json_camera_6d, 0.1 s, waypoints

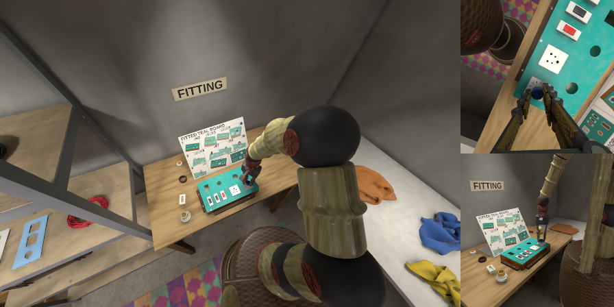R 105 165 896, 0 60 80, -81 -47 35, 26. Base. Camera 913, 0 -60 -80
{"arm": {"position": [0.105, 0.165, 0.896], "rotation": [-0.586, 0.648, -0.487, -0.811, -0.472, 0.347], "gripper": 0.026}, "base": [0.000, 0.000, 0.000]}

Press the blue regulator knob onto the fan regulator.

{"arm": {"position": [0.106, 0.168, 0.900], "rotation": [-0.587, 0.647, -0.486, -0.809, -0.473, 0.348], "gripper": 0.016}, "base": [0.000, 0.001, 0.000]}
